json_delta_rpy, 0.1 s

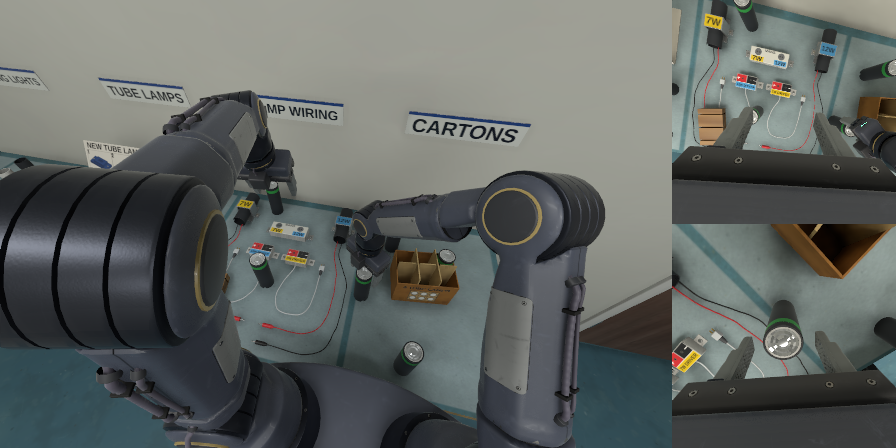R 432 37 144, 0 0 -100, -58 -81 0, 74. L 453 269 385, 32 4 -95, 16 -99 1, 74. Base. Camera 47 20 800, 62 16 -76, 25 -97 0

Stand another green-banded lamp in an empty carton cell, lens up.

{"left": {"position": {"x": -10.1, "y": 11.2, "z": -2.3}, "rotation": {"roll": -0.3, "pitch": 0.8, "yaw": -1.9}}}
